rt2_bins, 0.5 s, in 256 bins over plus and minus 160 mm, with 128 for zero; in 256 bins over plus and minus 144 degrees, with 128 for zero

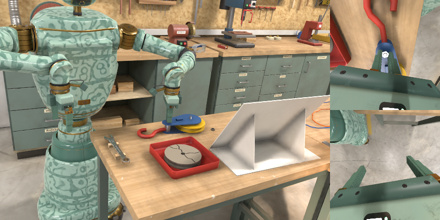R 410 -166 109, 0 0 -100, 99 16 0, 110. L 455 281 63, 0 1 -100, -92 39 0, 16. Base. Camera 1438 -412 622, -76 52 -40, 53 84 8

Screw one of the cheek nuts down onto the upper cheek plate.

0 128 128 128 128 128 128 0 128 128 128 128 128 72 255 128 128 128
